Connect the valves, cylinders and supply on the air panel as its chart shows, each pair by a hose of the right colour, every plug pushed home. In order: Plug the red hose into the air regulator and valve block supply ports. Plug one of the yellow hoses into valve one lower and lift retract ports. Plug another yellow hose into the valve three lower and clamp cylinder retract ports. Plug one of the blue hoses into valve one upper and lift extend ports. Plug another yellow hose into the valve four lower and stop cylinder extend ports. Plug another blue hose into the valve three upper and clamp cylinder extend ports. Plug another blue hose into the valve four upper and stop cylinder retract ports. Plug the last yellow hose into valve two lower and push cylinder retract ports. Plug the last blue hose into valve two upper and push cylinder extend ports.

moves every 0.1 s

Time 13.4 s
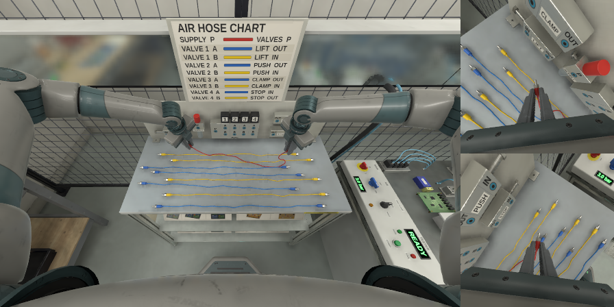C553 R561655368507598516549511413011e625558318 L451660380504596528558475577011e383554325 E500553

R433499505503478503500 L506480485500519499500e492485495
R433499505503478503500 L509480487500520500500e494485496
R433499505503478503500 L510481488500520500500e496487497
R433499505503478503500 L512483493501519500500e499488499
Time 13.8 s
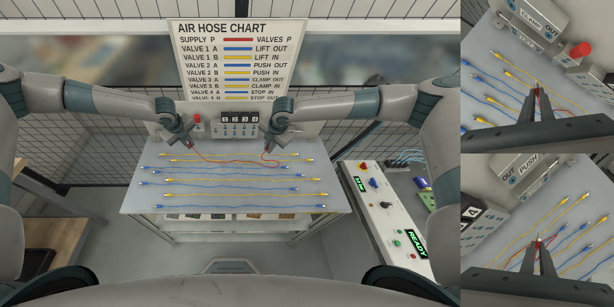C553 R539655371500598520569515429011e613559327 L453654376510596527574475562011e380549323 E500553

R433499505502478503500 L512485497501519499500e501489500
R433499505502478503500 L510489505500519499500
R433499505502478504500e455506518 L508494511500520499500
R434499505502478504500e455505516 L505497518500520499500
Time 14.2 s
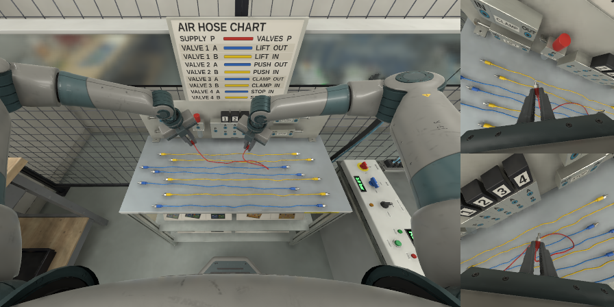C553 R516654373492597521584518449011e598561334 L457650377517596524586474544011e380545323 E500553

R434499506502478504500e455507514 L504499521501519499500
R437501511502478504500e455510512 L502501522501519499500
R441502518502478504500e456509510 L502501522501519499500
R449505530501478504500 L502502522501519500500
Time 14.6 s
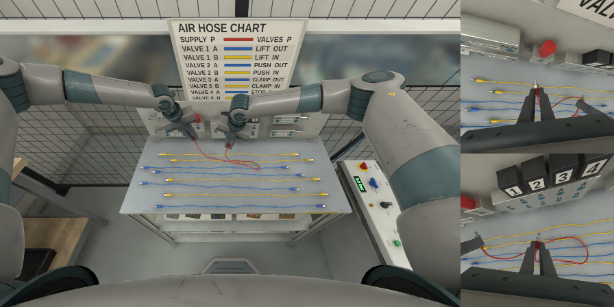C553 R494655376482597519594523473011e583563338 L458651385523595520593473523011e382547324 E500553

R457507539501478504500 L503502522501518500500
R467510541501481504500 L502505520501516500500
R476512538501484504500 L502508517501513500500
R486514526501490502500 L502509512501508500500
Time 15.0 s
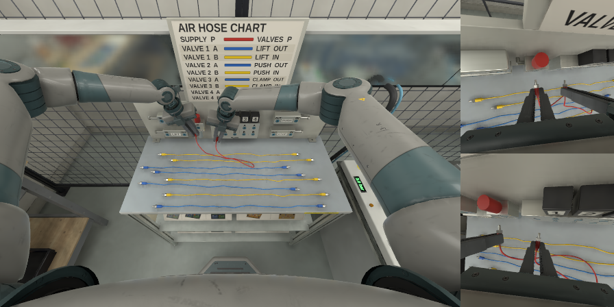C553 R481659389475596514596526496011e570569339 L458653392527595515596472504011e386552326 E500553

R494512516 L501509507
R499508506
L501502500500501500500
hold
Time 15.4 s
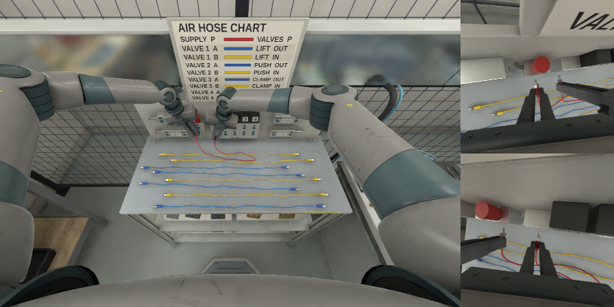C553 R480662394473595514596527500011e566572339 L458655394527595515596472501011e387554327 E500553

hold
hold
R501499499
hold
